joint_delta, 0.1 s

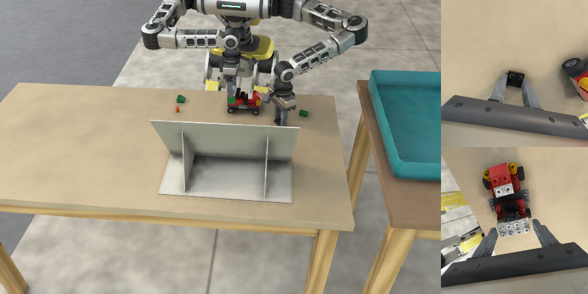R joints 83 6 -90 106 -97 91 4, 320 52 90, 0 0 -100, 100 8 0, 74. L joints 89 60 -111 116 -100 70 10, 376 255 13, 0 0 -100, -73 -68 0, 31. Torso joints 300. Base. Camera 1622 380 948, -73 -21 -65, -26 97 -3

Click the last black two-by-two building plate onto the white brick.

R529519543524542537657500 L499500499500499499500490 B500500500
